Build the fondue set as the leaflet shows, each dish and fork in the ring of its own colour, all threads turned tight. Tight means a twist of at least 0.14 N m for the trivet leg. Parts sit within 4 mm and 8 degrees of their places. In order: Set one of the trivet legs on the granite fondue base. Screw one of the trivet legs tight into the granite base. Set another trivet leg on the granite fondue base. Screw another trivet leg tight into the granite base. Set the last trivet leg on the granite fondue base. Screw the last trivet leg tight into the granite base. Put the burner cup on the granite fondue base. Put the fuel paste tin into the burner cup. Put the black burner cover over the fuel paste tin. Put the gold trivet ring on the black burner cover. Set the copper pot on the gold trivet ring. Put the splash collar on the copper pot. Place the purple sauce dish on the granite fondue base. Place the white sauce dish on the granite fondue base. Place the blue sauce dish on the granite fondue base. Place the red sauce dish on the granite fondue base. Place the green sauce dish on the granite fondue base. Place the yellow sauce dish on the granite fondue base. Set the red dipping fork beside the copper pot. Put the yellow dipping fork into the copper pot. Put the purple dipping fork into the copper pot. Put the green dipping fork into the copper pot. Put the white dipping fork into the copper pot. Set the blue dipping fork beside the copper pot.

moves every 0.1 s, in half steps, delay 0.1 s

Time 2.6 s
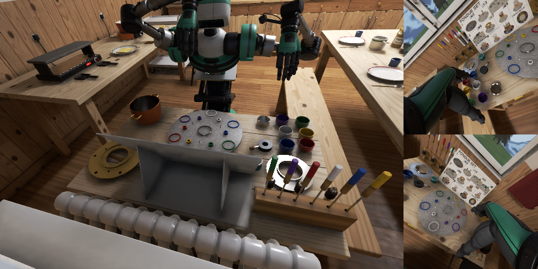C542 R485561455500600500480499402096t515488623i521606624m504606625r487607622l472604602e411538503 L571582432500600500520500598096t515512623i521394624m504394625r488393622l472396602e629586498

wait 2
Li501500500r500511501l500502501
Li502500500m501500500r500542494l502524507
Li502500500m502500500r502563467l506554496
Lr503549448l507560468
Ll504537455
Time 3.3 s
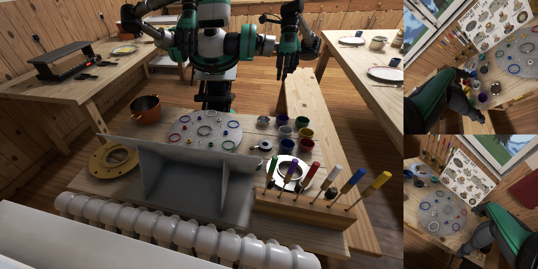C542 R485561455500600500480499402096t515488623i521606624m504606625r487607622l472604602e411538503 L571582432500600500520500598096t515512623i523394624m506394625r489458589l477452596e629586498

Ll501510466
Ll500500487
Lr500499495l501500495
Ll501499496
Ri501500500r500489501l500498501 Lr500500498l501500498
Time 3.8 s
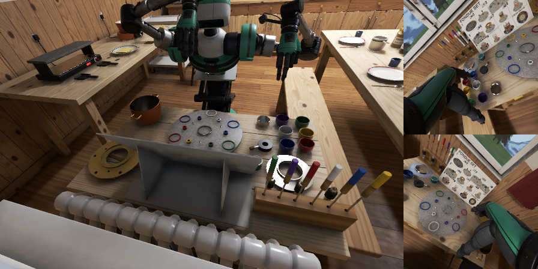C542 R485561455500600500480499402096t515488623i521606624m504606625r487607622l472604602e411538503 L571582432500600500520500598096t515512623i523394624m506394625r490460568l479462562e629586498

Ri502500500m501500500r500458494l502476507 Lr500500499l500499499
Ri502500500m502500500r502437467l506446496
Rm502500500r503451448l507440468
Rr502479458l505463455
Rl501490466
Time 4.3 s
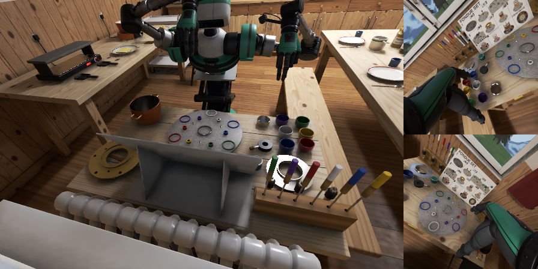C542 R485561455500600500480499402096t515488623i523605624m506606625r490540574l479538576e411538503 L571582432500600500520500598096t515512623i523394624m506394625r490460566l479461560e629586498

hold
Rr500500498l500502495
Rr500500498l500501497 B502500501
Rr500500498l501500498 B508500504
Rr500500498 B515499507
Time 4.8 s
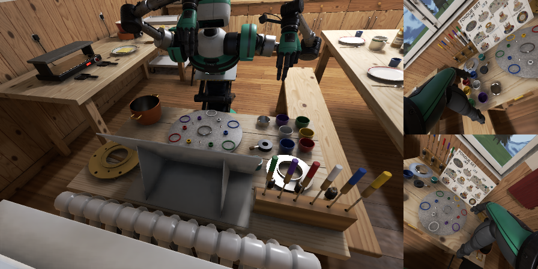C542 R485561454500600499480499402096t515488623i523606624m506606625r490539569l478539561e411538502 L572582432500600500520500598096t515512623i523394624m506394625r490460566l479461560e629586497

Rr500500498 B522499510
B528499513
Rr500501499 B533499516
L501500498 B535499517
B536499517
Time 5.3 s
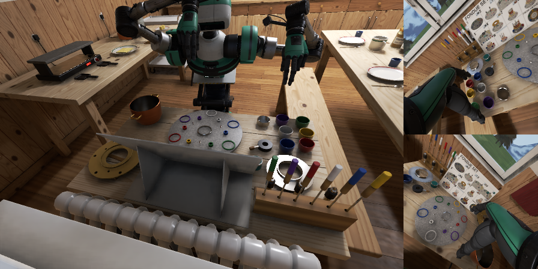C542 R487561438500600499485499401096t515488623i523606624m506606625r490540567l479539560e411538482 L575582420500600500515500599096t515512623i523394624m506394625r490460566l479461560e629586488

B535499517
B531499516
R501498503 B526500513
B520500510
B514500506
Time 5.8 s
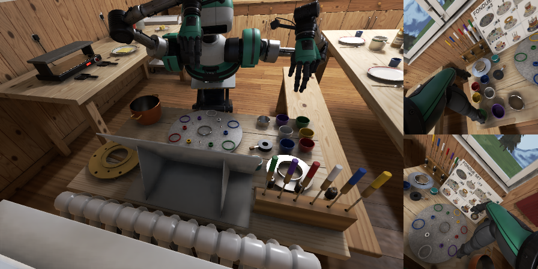C542 R491562422500600500490500400096t515488623i523606624m506606625r490540567l479539560e412538462 L579582408500600500510500600096t515512623i523394624m506394625r490460566l479461560e630586480

hold
hold
hold
hold
hold
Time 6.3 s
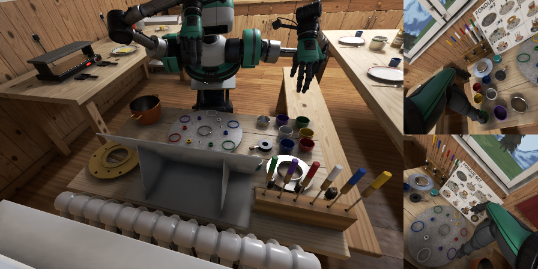C542 R491561421500600499491499400096t515488623i523606624m506606625r490540567l479539560e413538460 L579582407500600500510500600096t515512623i523394624m506394625r490460566l479461560e630586479

hold
hold
hold
hold
hold
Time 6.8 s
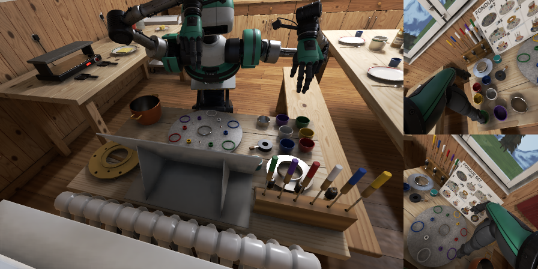C542 R491561421500600500491500400096t515488623i523606624m506606625r490540567l479539560e413538460 L579582407500600500510500600096t515512623i523394624m506394625r490460566l479461560e630586479

hold
L498500499
L497502493501500503500
L495504487500500507500e497510491
L492506480499500509500e494518481
L488508472499502512500e493518478
L482510466498502513500e493516478
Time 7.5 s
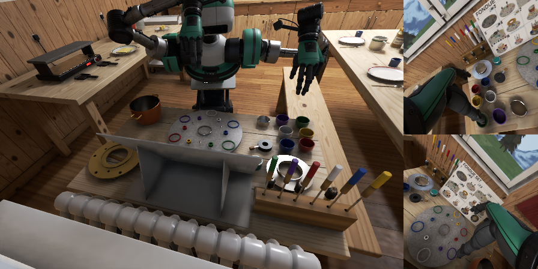C542 R491561421500600499491499400096t515488623i523606624m506606625r490540567l479539560e412538461 L578583405496600500510501600096t515512623i523394624m506394625r490460566l479461560e629587477

L475510459499502516500e490516472
L470512452499504516500e488516468
L461514447499506516500e484514463
L454514444497506515500e482510459
L445514443498506513500e480504455
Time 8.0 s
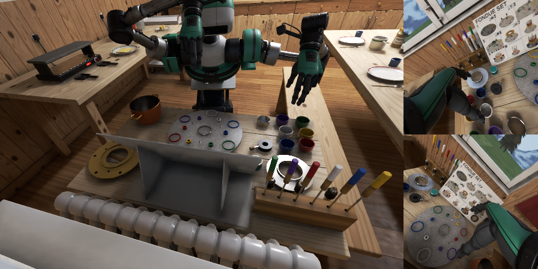C542 R491561421500600499491499400096t515488623i523606624m506606625r490540567l479539560e413538461 L570587392482598500513502599096t515512623i523394624m506394625r490460566l479461560e625591467

L439516441498506511500e478498454
L434512440495506507500e475490451
L430512442495508504500e474484453
L429510444494508501500e471478451
L431508445492506497500e470470455
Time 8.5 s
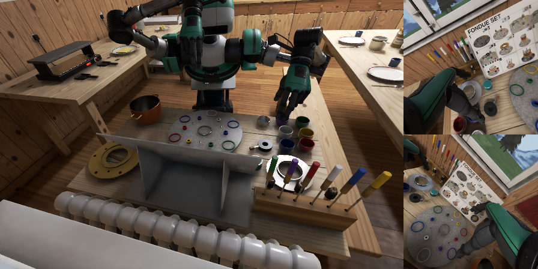C542 R491561421500600499491499400096t515488623i523606624m506606625r490540567l479539560e413538460 L553590377475597500520505598096t515512623i523394624m506394625r490460566l479461560e618588453

L436508449492504494500e469466457
L442506453490504493500e470460462
L451506459490504490500e473460469
L459502460489502488500e474456475
L470500462487500487500e476454481
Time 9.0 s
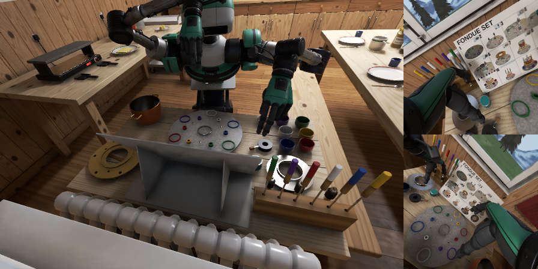C542 R491561420500600500491500400096t515488623i523606624m506606625r490540567l479539560e413538460 L538592364482598494524510596096t515512623i523394624m506394625r490460566l479461560e610578444

L478498465487500487500e479460485
L486496471489500488500e482462490
L491496474491500489500e484470491
L495494479491498492500e486476493
L497496486495498494500e491482496
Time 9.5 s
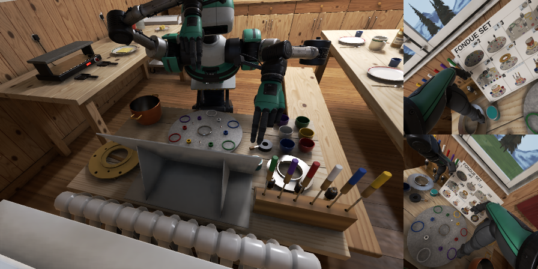C542 R491562420500600500491500400096t515488623i523606624m506606625r490540567l479539560e413538460 L534592355493599485526516595096t515512623i523394624m506394625r490460566l479461560e605569441

L500496493e496488499
L502498497498500499500
hold
hold
hold
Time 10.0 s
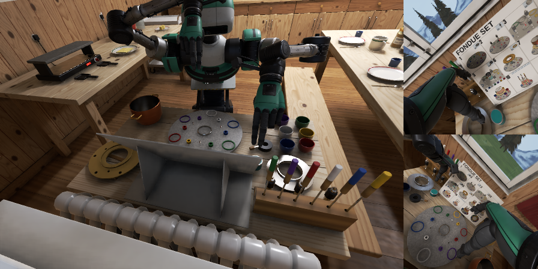C542 R491561421500600500491499400096t515488623i523606624m506606625r490540567l479539560e413538460 L534591353495598483526517595096t515512623i523394624m506394625r490460566l479461560e604568441

hold
R502500501501500498500
R507504505506502492500
R516510509510504482500e492504502
R525516513515506471500e488506504
R535518517523510460500e482510505
R545520523532514449500e479516502
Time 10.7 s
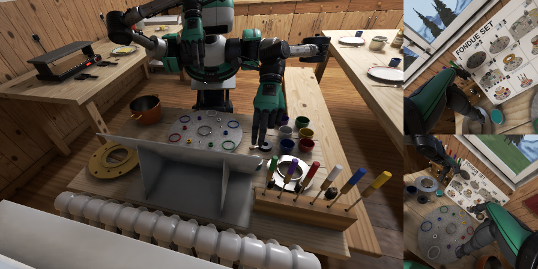C542 R495563422511599506489507401096t515488623i523606624m506606625r490540567l479539560e411539461 L534591353495598483526517595096t515512623i523394624m506394625r490460566l479461560e604568441

R553512529542520439500e475520505
R557500534553528430500e471522507
R559484534565536423500e467526509
R558464528577544417500e467528509
R550444515589550413500e464534510 L499500502
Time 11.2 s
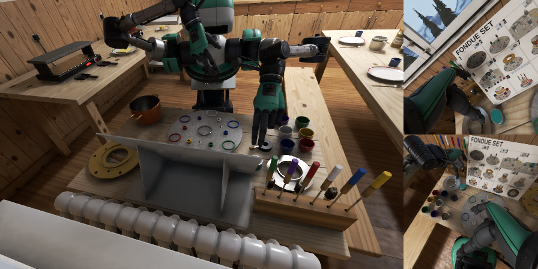C542 R512563432571562534487559421096t515488623i523606624m506606625r490540567l479539560e403546462 L534591353495598483526517595096t515512623i523394624m506394625r490460566l479461560e604568440

R537422496600558411500e461534514
R516410470613562410500e460534519
R492406441624564411500e461534522
R463414412634564410500e461540522
R435432385640564409500e463542523
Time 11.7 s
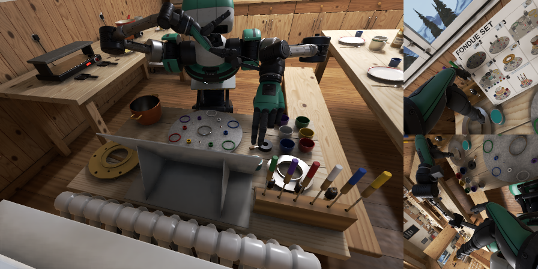C542 R519541426597476505525597493096t515488623i523606624m506606625r490540567l479539560e396552466 L534591354495598483526517595096t515512623i523394624m506394625r490460566l479461560e604568441

R409460367645562408500e463542526
R388496363644558407500e467540526
R373532367641556408500
R365568378637556407500
R363594399628556408500
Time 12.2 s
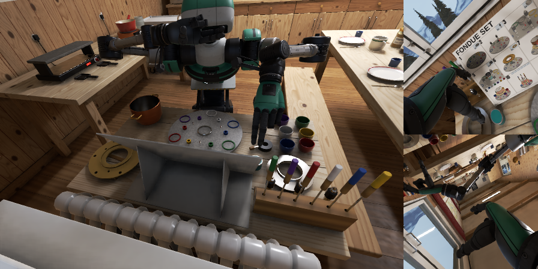C542 R494534390542471414591510541096t515488623i523606624m506606625r490540567l479539560e387561473 L534591354495598483526517595096t515512623i523394624m506394625r490460566l479461560e604568441

R371616423618554413500
R381626450608552421500e480528530 Le500498500
R394628474596552427500e481520528
R411620495586550435500e485518526
R428610509573544446500e488512521
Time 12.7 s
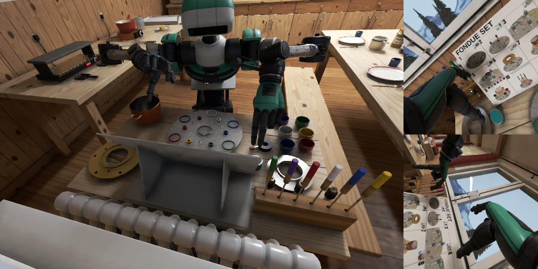C542 R459569372506558419563434458096t515488623i523606624m506606625r490540567l479539560e381570481 L534591353495598483526517595096t515512623i523394624m506394625r490460566l479461560e604567441

R444594515561538457500
R459572518547530467500
R471554517536524476500
R484532513522514486500
R493514507509506494500
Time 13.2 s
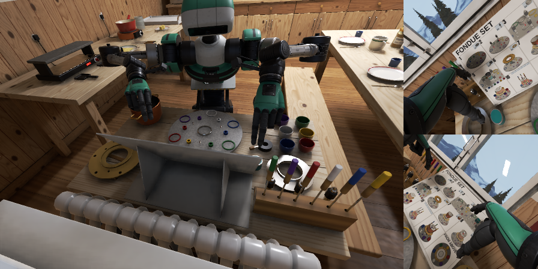C542 R447590377512586450524448418096t515488623i523606624m506606625r490540567l479539560e379572485 L534591354495598483526517595096t515512623i523394624m506394625r490460566l479461560e604567441

R498502503503502499500
hold
R501498498500500500500
R500498500 Lt500499500i500503501m500501500
R496500509502496501500 L512504496t500494501i500510501m500507500
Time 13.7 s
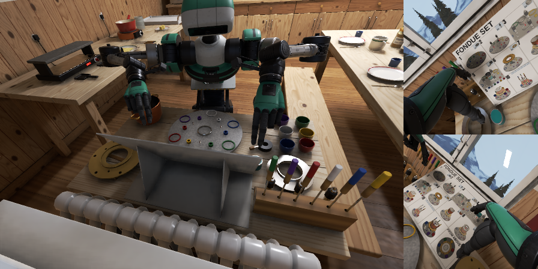C542 R447591377513587452522450416096t515488623i523606624m506606625r490540567l479539560e379573485 L534591354495598483526517595096t515512623i523395624m506394625r490460566l479461560e604567441

R487500523504490501500 L530508492t500488501i500514501m500512500
R476504539509478504500 L558518482t500486501i501512500m500512500
R468506551514466505500 L582524472t500488500i501511500m500512500
R464506560519454508500 L603532456t500489500i500511500m500512500
R461506563519448511500 L611538445t500487500i500511500m500512500
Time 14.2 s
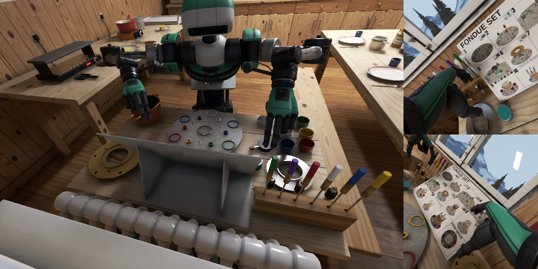C542 R442593386518590461539457418096t515488623i523606624m506606625r490540567l479539560e377575495 L547595349495598483526517595068t515495624i524414626m506411625r490460566l479461560e609572444

R463504564519446511500 L610542432t500487500i500511500m500512500
R465506561516452511500 L605540424t500489500i500512500m500512500e487514484
R472504551512464508500 L592536422t500491500i500506500m500511500e474510475
R478504539508476506500 L579532423t500496500i500505500m500505500
R487502523505486503500 L559526436t500497500m500504500
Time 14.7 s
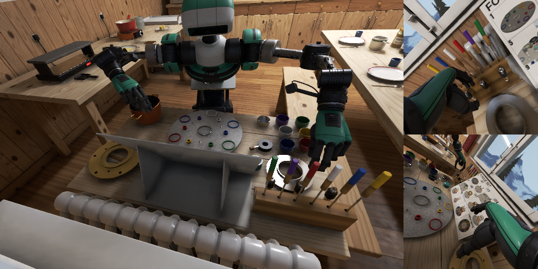C542 R434594400520596480570471434096t515488623i523606624m506606625r490540567l479539560e376577500 L571605332495599484526517595036t515479625i524429626m506428625r490460566l479461560e607575442

R493502510 L537518453t500500499m500501500
L518508474t500491498i499505498m500506498r500500499l500500499
L507500490t500498500i500500499m500501500r499500500l501500500
L501498498499498497500t500494499i500503499m500503499r500500499l500500499
Lt501489497i500505499m500505498r500500497l500500498
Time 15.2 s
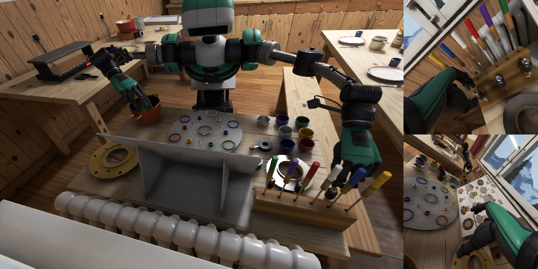C542 R432595404520596483574474438096t515488623i523606624m506606625r490540567l479539560e376578501 L581609322495598484526517595025t515473624i523433624m506434625r490460566l479461559e598578435

Lt500502501i500498501m500498501r500500501l500500501
Ll500500501
R500498500 Lr500500502
hold
hold
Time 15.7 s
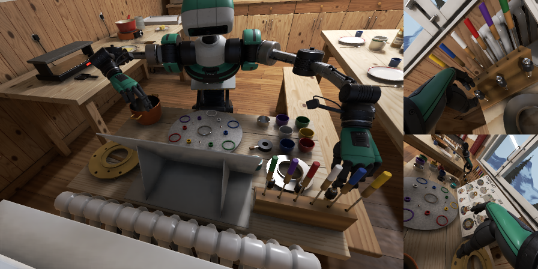C542 R432595403520596483574474438096t515488623i523606624m506606625r490540567l479539560e376578500 L581609322496599484525517595028t515474625i524432625m506432626r490460566l478461559e598577435

hold
L499508494
L499520487499502502500
L497536486
L498542489
L500538493
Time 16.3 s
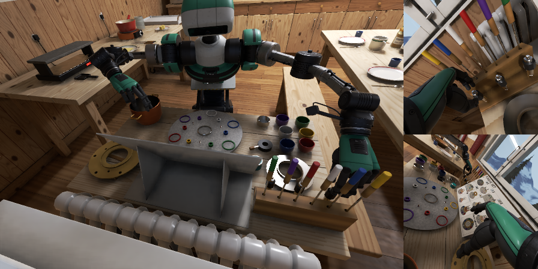C542 R432595403520597483574474438096t515488623i523606624m506606625r490540567l479539560e376578500 L580615319495598483526517595028t515475625i524432625m506432626r490460566l478461559e596580433

L498528499t500496500i500503500m500503500
L500516500t500494500i500505500m500506500
Lt500494500i500505500
Lt500497500i500505500m500506500
Lt500492498i499503499m500504498
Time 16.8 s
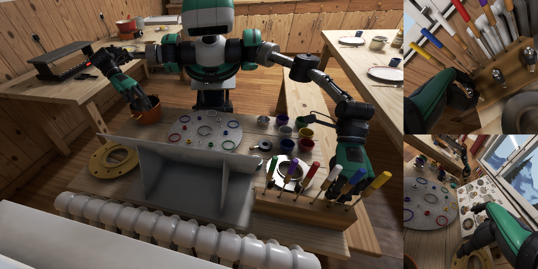C542 R432595404520596483574474438096t515488623i523606624m506606625r490540567l479539560e376578500 L580619319495598483526518595020t515471625i524436626m506436626r490460566l478461559e595582433

Lt502478492i498510497m500510495r500500497l501500498
L499496502t504465485i498515494m500515492
L499480502t504464483i498517493m499517491r500500497l501500497
L497462505t504464483i497519493m499519491r500500497
L481446524r500500497l501500497
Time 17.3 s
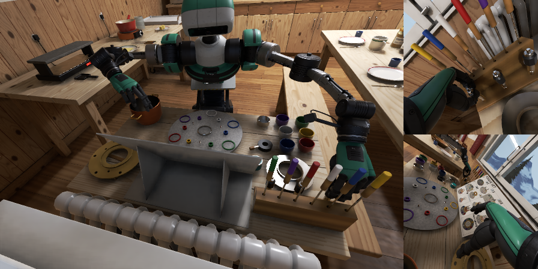C542 R432595403520597483574474438096t515488623i523606624m506606625r490540567l479539560e376578500 L580616319495598483526517595016t515468624i524437625m506437625r490460562l479461556e596581433

L462444549r500500497e552472538
L443464580t504466484m499518492r500500497l500500498e571476556
L429486599500502500500t503467485i498517493m499517492l500500498e570486560
L420500610t503469487i498516494m499516493r500499497l500499498
L417498610502504501500t503470487m498515493
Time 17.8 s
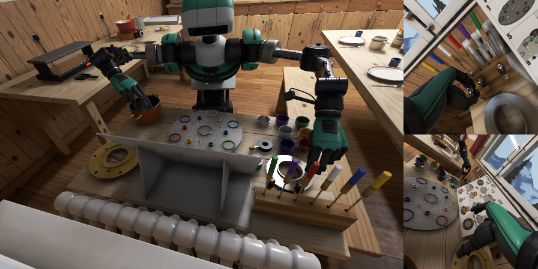C542 R432595403520596483574474438096t515488623i523606624m506606625r490540567l479539560e376577500 L568609336496598482526518595016t516469624i524437625m507437625r490460559l479461553e608577443

L417500610502504501500t503471488i497514495l500499499
L416498608502504501500t503472489m499514494r499499499l500499499
L415498606t502473489m500513494
L412498604502504501500r500499499l500499499e510490514
L408498602r500498499
